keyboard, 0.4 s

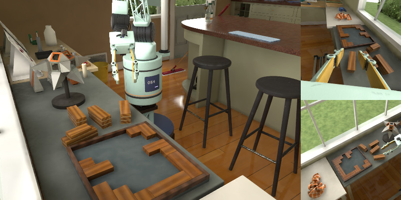R -118 402 1062, 13 60 -79, -99 0 -16, 64. Base. Camera 581, -1 44 90, 100 2 0

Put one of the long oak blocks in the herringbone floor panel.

> a6 f22 s22
